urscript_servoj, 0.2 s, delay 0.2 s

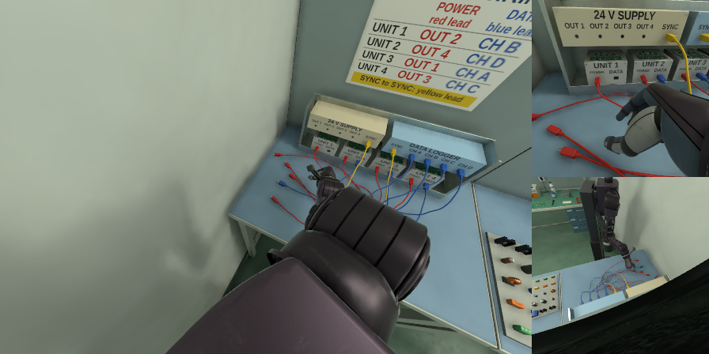R joints -9 -9 62 123 6 -59 50, 261 -476 951, 61 -9 -78, -14 -99 0, 15, tips 12 20 105, 13 59 106, 6 36 63, -8 33 55, -18 32 50. Torso joints 815. Base. Head -45 55. Camera 100 -53 1526, 41 -40 -82, -71 -71 0
servoj([-0.1576, -0.1539, 1.0810, 2.1393, 0.1090, -1.0336, 0.8728])
rq_move(207)
set_thumb([0.012, 0.020, 0.105])
set_index([0.013, 0.059, 0.106])
set_middle([0.006, 0.036, 0.063])
set_ring([-0.008, 0.033, 0.055])
set_little([-0.018, 0.032, 0.050])
set_torso([0.815])
set_base([0.000, 0.000, 0.0000])
set_head([-0.7841, 0.9612])

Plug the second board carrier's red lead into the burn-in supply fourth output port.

servoj([-0.2169, -0.1045, 0.8682, 1.9780, -0.0157, -0.8700, 1.0622])
rq_move(208)
set_index([0.012, 0.059, 0.106])
set_middle([0.006, 0.036, 0.062])
set_little([-0.017, 0.032, 0.050])
set_base([0.000, 0.000, 0.0004])
set_head([-0.7825, 0.9607])
